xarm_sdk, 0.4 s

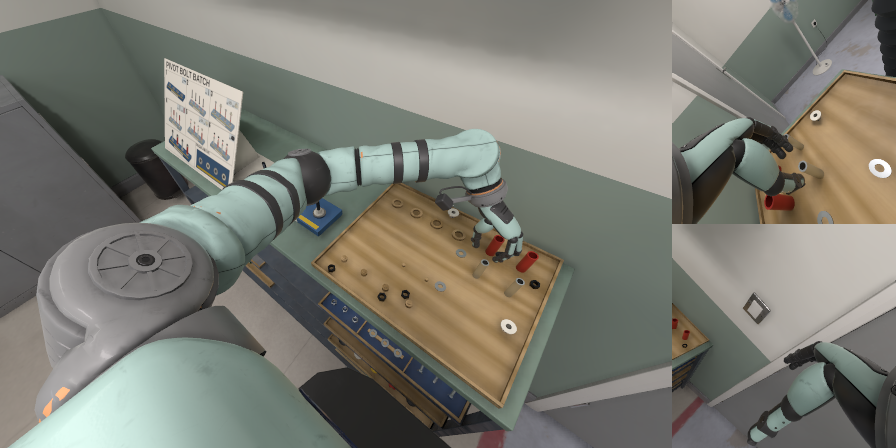R 406 -353 507, 0 0 -100, 100 0 0, 81, tips 13 -10 103, 18 89 104, 3 90 105. L 511 35 108, -1 1 -100, 3 100 0, 30, tips 12 -18 105, 20 -60 106, 5 -61 105. Base. Head 40 47. Camera 100 49 581, 45 44 -77, 64 -76 -6
right.set_servo_cartesian([405.7, -353.0, 506.6, -179.8, -0.1, 89.9])
right.set_gripper_position(850)
right.move_thumb(12.6, -10.4, 103.3)
right.move_index(17.8, 89.0, 104.3)
right.move_middle(3.4, 89.6, 105.3)
left.set_servo_cartesian([510.6, 35.1, 107.6, 179.7, -0.7, 178.3])
left.set_gripper_position(318)
left.move_thumb(12.2, -17.8, 104.8)
left.move_index(20.3, -60.3, 105.5)
left.move_middle(5.4, -60.7, 105.4)
base.move(0.0, 0.0, 0.0)
head.move(40.2, 46.9)

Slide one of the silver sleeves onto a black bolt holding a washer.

right.set_servo_cartesian([405.4, -352.2, 507.0, -179.8, -0.2, 90.0])
left.set_servo_cartesian([513.4, 24.5, 89.3, 179.9, -0.3, 178.1])
left.move_thumb(12.3, -17.5, 104.8)
left.move_middle(5.3, -60.7, 105.3)
base.move(0.1, -0.2, 0.0)
